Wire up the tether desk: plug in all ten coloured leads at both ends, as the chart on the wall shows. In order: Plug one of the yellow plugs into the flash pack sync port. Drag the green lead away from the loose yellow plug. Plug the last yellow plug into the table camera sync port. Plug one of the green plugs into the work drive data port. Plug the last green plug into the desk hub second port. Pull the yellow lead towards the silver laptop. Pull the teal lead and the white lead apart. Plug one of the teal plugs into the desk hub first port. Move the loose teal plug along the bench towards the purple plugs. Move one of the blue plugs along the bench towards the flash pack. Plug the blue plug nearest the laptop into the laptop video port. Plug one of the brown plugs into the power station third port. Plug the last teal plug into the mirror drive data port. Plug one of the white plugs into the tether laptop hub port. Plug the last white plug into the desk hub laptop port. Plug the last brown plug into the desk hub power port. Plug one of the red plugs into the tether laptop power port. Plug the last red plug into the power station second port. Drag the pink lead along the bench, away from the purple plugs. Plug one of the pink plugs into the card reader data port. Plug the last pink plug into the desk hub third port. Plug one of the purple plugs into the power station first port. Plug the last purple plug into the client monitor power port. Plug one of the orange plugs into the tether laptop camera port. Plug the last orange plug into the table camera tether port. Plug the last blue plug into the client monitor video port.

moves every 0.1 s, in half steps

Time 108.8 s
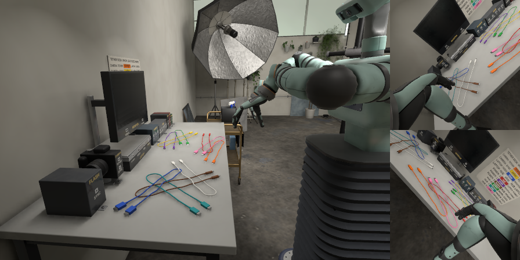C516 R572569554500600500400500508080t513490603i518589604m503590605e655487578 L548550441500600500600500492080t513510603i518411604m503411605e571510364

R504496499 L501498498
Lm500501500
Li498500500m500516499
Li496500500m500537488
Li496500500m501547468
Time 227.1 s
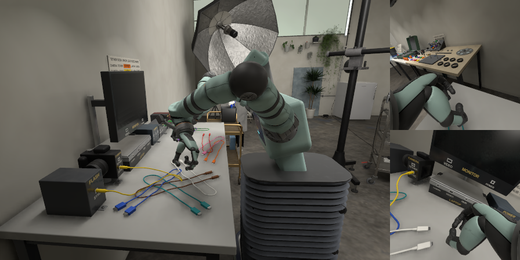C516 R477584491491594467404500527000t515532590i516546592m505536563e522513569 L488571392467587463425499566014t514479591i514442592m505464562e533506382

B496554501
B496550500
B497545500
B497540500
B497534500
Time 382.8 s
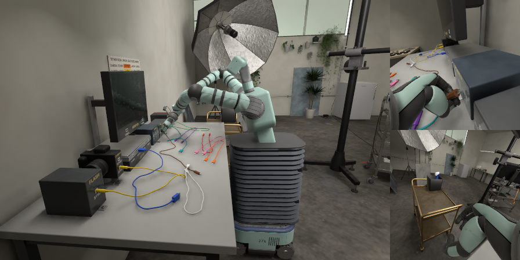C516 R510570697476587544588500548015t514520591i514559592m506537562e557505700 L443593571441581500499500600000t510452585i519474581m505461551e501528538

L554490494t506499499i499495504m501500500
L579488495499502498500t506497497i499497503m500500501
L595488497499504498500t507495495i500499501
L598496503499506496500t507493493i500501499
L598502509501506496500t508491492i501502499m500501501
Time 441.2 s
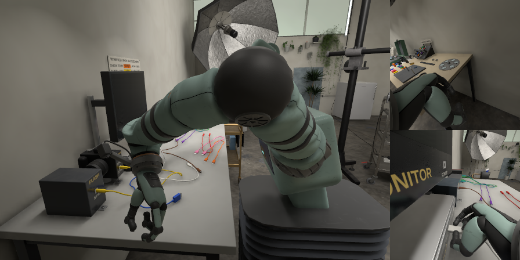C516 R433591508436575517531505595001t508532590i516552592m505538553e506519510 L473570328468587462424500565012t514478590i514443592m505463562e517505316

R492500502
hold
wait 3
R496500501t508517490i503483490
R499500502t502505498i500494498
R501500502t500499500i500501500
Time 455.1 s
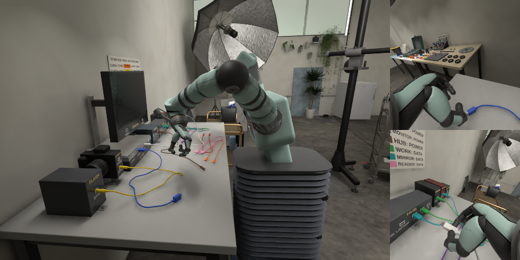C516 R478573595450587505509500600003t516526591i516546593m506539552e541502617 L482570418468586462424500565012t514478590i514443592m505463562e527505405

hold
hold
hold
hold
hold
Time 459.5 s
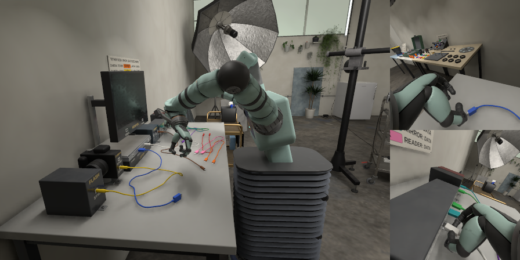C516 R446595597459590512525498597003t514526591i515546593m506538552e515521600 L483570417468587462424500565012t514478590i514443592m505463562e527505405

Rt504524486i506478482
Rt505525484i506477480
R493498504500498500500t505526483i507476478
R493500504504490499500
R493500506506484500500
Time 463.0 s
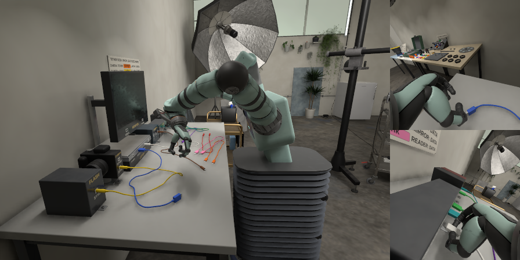C516 R446595597466593514520493598003t513527591i516546593m506538552e515520599 L482570417468587462424500565012t514478590i514443592m505463562e527505405

R496496501500502500500t504520489i504481485
R494496502499502502500t504518490i504482486
R492496500499504502500t504514494i503486490m500500499
R490496501498508501500i503485490
R485498500496508501500t506516492i504483487m500499500
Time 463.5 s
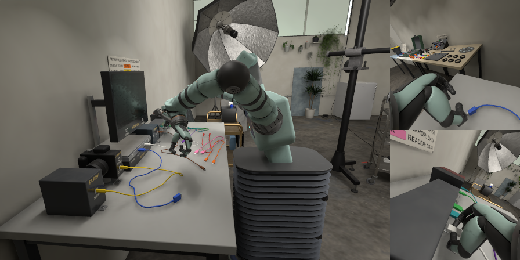C516 R445595597466593514525495597002t511527590i516546593m506538552e513522598 L483570417467587462424500565012t514478590i514443592m505463562e527505405

R487498499498504501500t507519490i505481485m500500501
R490498501t507521488i505479483
Rt507523487i506478481
Rt507524485i506476479
Rt508524485
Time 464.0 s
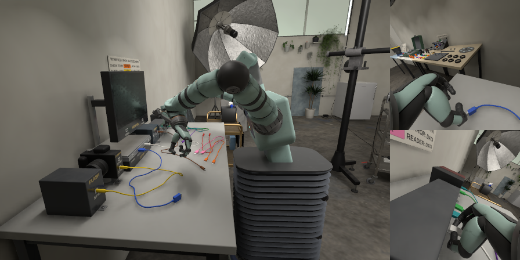C516 R444595598466593514526495596001t510528589i516546593m506538553e513523597 L483570417468587462424500565012t514478590i514443592m505463562e527505405

hold
Rt508523486
hold
R500498500500500500500
R508498498
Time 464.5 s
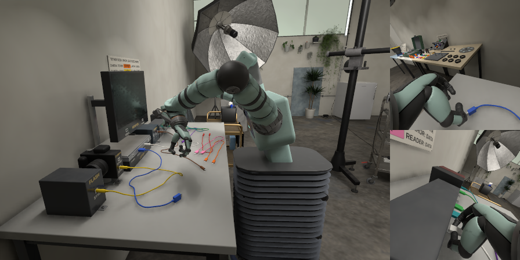C516 R444595597466593514526495596001t510528589i516546593m506538553e513522597 L482570417468587462424500565012t514478590i514443592m505463562e527505405

R516498498
R526496497
R524494498t508520489i505479483m500500499
Rt508516492i504482487
Rt507514494i503484489
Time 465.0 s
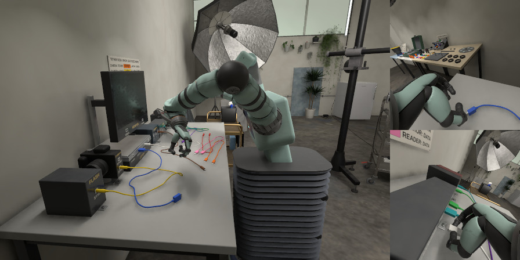C516 R448595597466593514526495596002t512527590i516546593m506538552e514520599 L482570417468587462424500565012t514478590i514443592m505463562e528505405

Rt506512495i503486490
R502498501
hold
Rt502514494i503486491m500500501
hold
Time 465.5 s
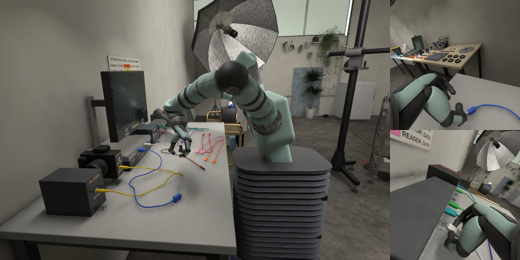C516 R448595597466593514526495596003t515526591i516545593m506538552e514520599 L482570417468587462424500565012t514478590i514443592m505463562e528505405

hold
hold
R498496501498494499500
R496496501498488499500
R495498503498486499500
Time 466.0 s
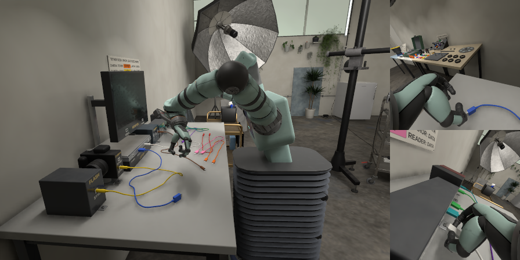C516 R447595597466593511521496598003t515526591i515545593m506538553e515520600 L482570417468587462424500565012t514478590i514443592m505463562e528505405

R495498503496484499500
R495498503496484499500
R494496502498486499500
R496496501
R496498501
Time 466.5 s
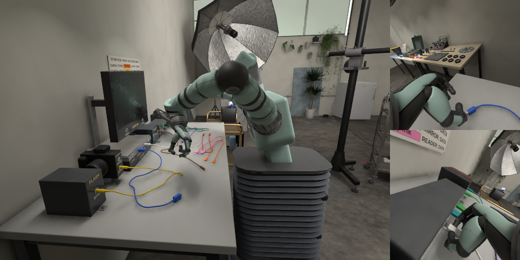C516 R445595597466594505510498600003t515526591i515545593m506538553e516520603 L482570417468587462424500565012t514478590i514443592m505463562e528505405

R494498502
R492496502498504501500
R490496501496508501500t502516493i503485490
R485496500496508501500t503518491i504483488
R487496499498506501500t505520489i505481485
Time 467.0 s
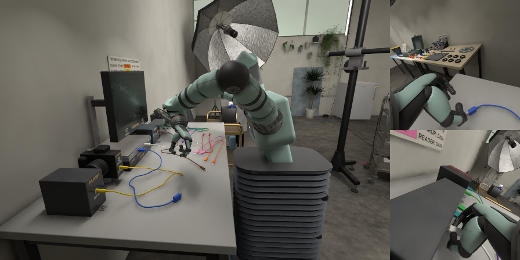C516 R443595598467594505515500599002t510528590i516546593m506538553e515522601 L483570418468587462424500565012t514478590i514443592m505463562e527505405

Rt507521488i505479483
Rt508522487i506478481
Rt509524485i506476478
hold
R503496495
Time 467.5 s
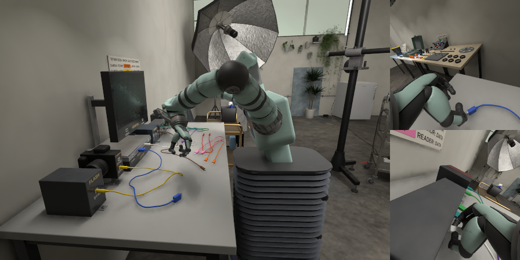C516 R443595598467594505516501599000t509529589i516546593m506538553e515522601 L482570418468587462424500565012t514478590i514443592m505463562e527505405

R513496494
R521496494
R526494495t509522486i506477480
R518494499t508518490i504480484m500500499
Rt507515493i503483488
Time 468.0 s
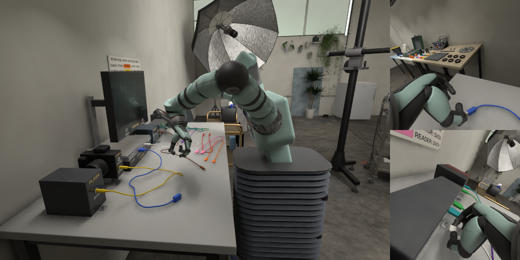C516 R447595597466594505515500599001t511528590i516545593m506538552e517520603 L482570417468587462424500565012t514478590i514443592m505463562e528505405

Rt506512495i503486491
hold
Ri503486490
hold
hold
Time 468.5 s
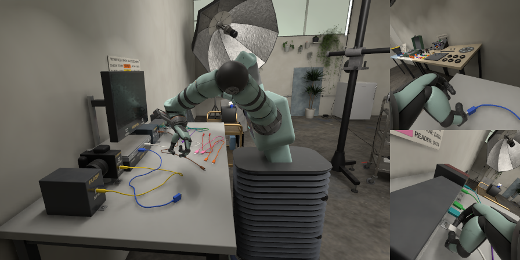C516 R447595597467594505516500599003t514526591i515545593m506538552e517520603 L482570417468587462424500565012t514478590i514443592m505463562e528505405

hold
R496498501503504503500
R490498503504508507500
R490498503
R492498502
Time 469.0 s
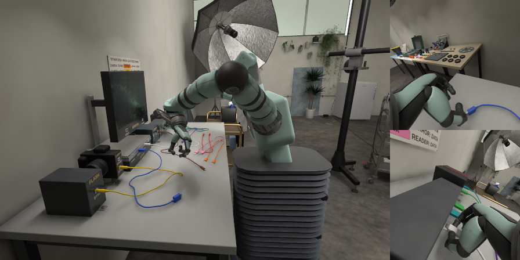C516 R445595597464593508519499598003t514526591i515545593m506538552e515521601 L482570417468587462424500565012t514478590i514443592m505463562e527505405

R494496502500502500500
R494496502500504500500
R490496501498506501500t503516493m500500501
R485496500496508501500t504518491i504483488
R487496499498506501500t505520489i504481485
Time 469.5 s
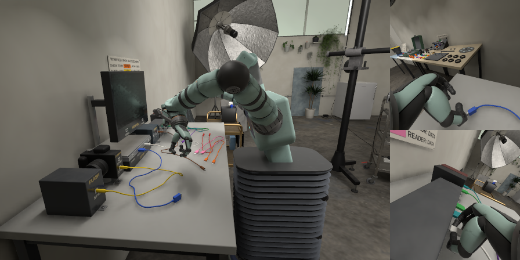C516 R444595597465593508525501597002t510527590i515546593m506538553e514522599 L483570417467587462424500565012t514478590i514443592m505463562e527505405

Rt507521488i505479483
R492498500t508523486i506478481
Rt508524485i506476479
hold
Rt509524486
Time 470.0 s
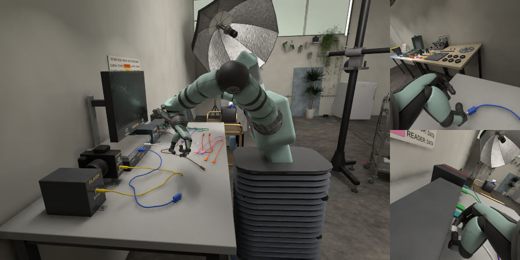C516 R443595598465593509525501597001t509529589i515546593m506538553e514523599 L483570418468587462424500565012t514478590i514443592m505463562e527505405

hold
hold
hold
R501498498
R512496497
R520496497
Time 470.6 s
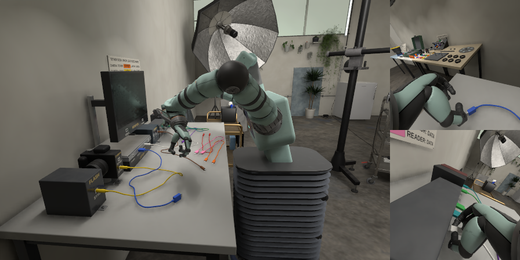C516 R444595597464593509525501597001t509529589i516545593m506538553e514522600 L482570417468587462424500565012t514478590i514443592m505463562e527505405

R525496500t510522487i506478480
R519494501t509518491i505480485m500500499
R511496501t508514494i503484488
Rt507512495i503486490
hold
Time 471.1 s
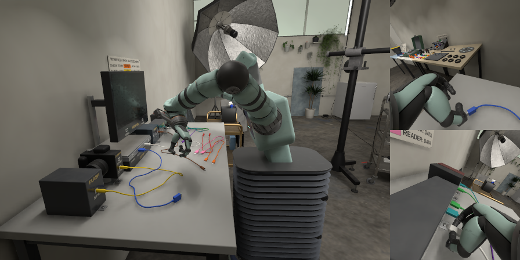C516 R447595597464593509525500597002t513527591i516546593m506538552e515520601 L482570417468587462424500565012t514478590i514443592m505463562e528505405

hold
hold
hold
hold
hold
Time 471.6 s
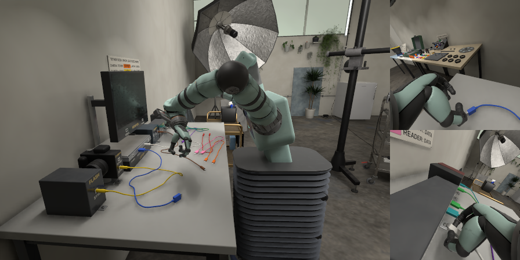C516 R447595597465593509525500597003t516526591i516545593m506538552e516520601 L482570417468587462424500565012t514478590i514443592m505463562e528505405

R522492498
R544488494499502498500t501514494m500500501
R565486487498510492500t501515493i503485489
R576488475496518485500t501518491i504483487
R576492467492522479500t502520489i504481485
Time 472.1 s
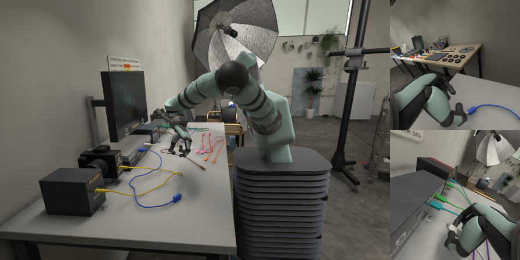C516 R460593594470595509531500595003t515526591i516545593m506538553e519515604 L482570417468587462424500565012t514478590i514443592m505463562e528505405

R573496462491524475500t503522488i505479483
R570498458489524476500t504524486i506478481
R568500459489524476500t505526484i506477478
R570500460487526476500
R570500458486526479500
